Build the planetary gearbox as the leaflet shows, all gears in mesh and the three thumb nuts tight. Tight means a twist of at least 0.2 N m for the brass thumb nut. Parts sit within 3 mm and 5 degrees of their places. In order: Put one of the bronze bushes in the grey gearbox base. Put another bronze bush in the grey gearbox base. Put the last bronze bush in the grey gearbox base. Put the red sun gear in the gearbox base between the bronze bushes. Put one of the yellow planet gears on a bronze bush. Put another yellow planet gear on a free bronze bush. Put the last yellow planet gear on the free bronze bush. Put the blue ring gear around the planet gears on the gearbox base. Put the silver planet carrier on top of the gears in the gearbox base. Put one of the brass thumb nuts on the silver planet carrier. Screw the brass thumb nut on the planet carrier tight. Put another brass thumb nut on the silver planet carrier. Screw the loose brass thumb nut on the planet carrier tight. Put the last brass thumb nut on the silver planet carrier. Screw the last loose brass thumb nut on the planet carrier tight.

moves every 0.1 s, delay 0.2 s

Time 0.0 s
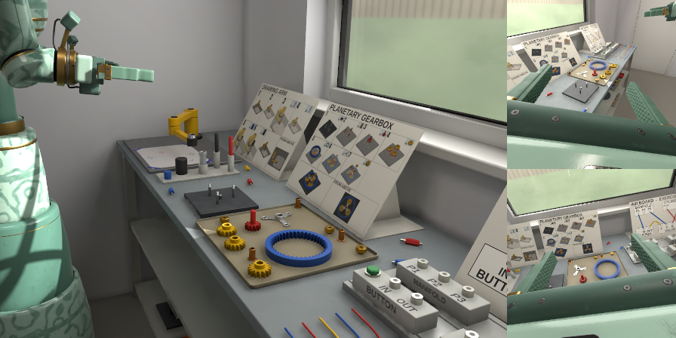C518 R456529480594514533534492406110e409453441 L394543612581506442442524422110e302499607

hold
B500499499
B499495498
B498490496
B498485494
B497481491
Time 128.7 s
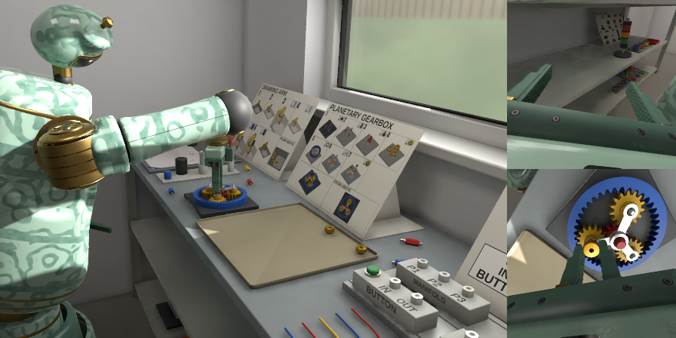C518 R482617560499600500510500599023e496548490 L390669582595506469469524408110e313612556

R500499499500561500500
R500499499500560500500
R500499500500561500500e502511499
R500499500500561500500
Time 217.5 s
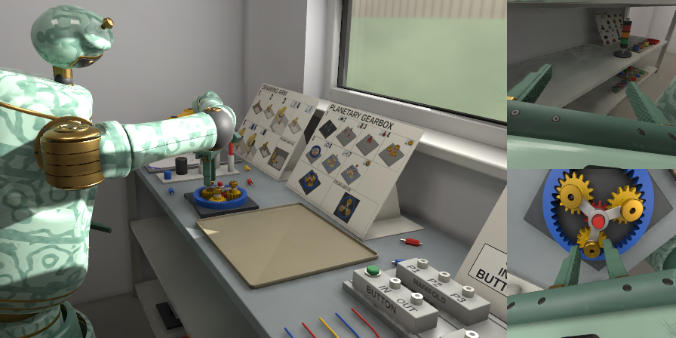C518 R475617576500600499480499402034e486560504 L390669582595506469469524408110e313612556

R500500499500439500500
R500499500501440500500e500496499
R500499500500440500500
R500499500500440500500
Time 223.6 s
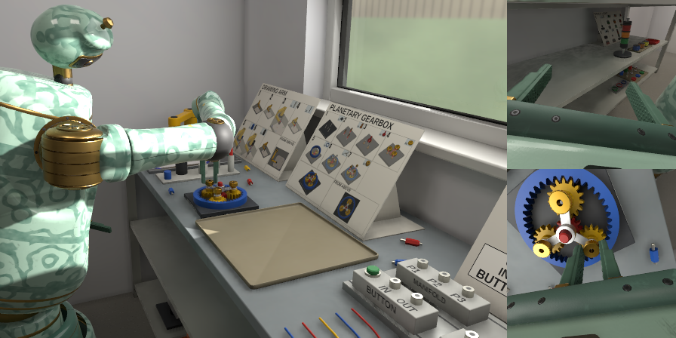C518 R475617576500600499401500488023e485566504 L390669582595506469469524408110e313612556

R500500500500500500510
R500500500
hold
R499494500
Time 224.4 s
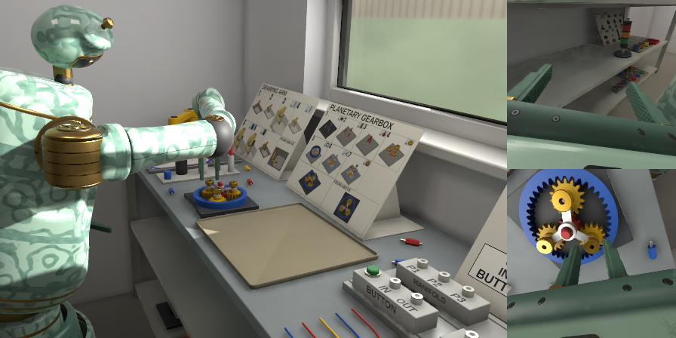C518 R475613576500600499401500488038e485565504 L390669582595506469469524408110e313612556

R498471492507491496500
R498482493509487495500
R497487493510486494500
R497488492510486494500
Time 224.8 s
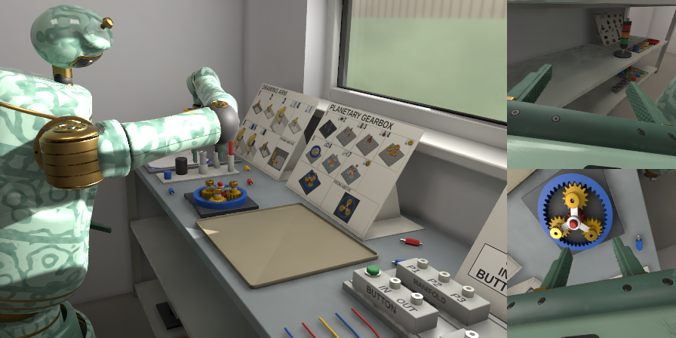C518 R474599573503600506402504479060e489556501 L390669582595506469469524408110e313612556

R496489491510487494500
R497491492508489495500
R497494494506491496500
R498497497503494498500
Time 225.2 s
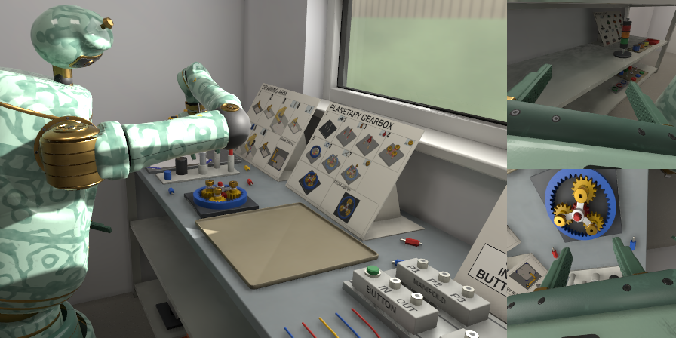C518 R473595570508598520408515464060e495556493 L390669582595506469469524408110e313612556

R499498498
R500499499500500500500
hold
hold
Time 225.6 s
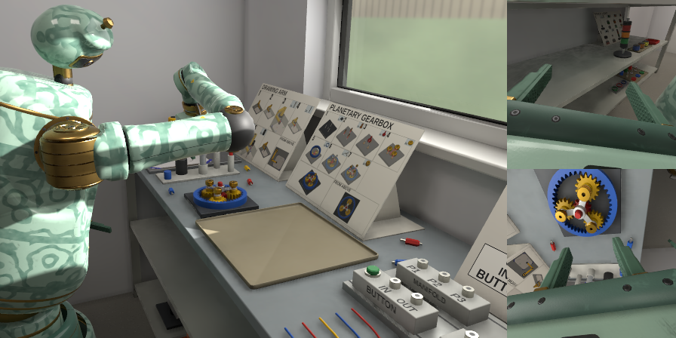C518 R473593569510596527412521457060e497557489 L390669582595506469469524408110e313612556

hold
hold
hold
hold
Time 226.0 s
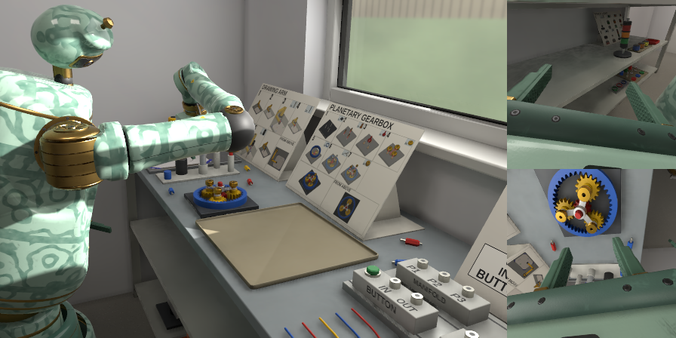C518 R473593568510596527412521457060e497557489 L390669582595506469469524408110e313612556

hold
hold
hold
hold
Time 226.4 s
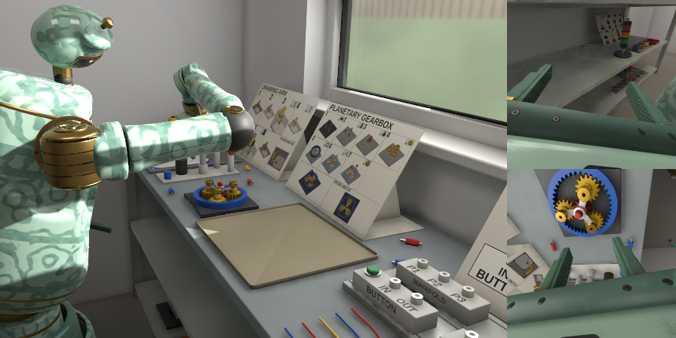C518 R473593568510596527412521457060e497557489 L390669582595506469469524408110e313612556

done
